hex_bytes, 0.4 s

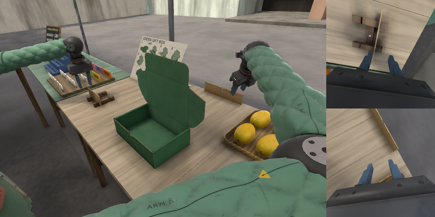R 314 387 738, -1 90 43, 91 -17 38, 44. L -447 402 920, 0 100 0, -75 -1 -66, 44. Base. Camera 513, -3 53 85, 100 5 0

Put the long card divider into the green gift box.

AD9954A858BB8365C99877FA802802800800800992800800800
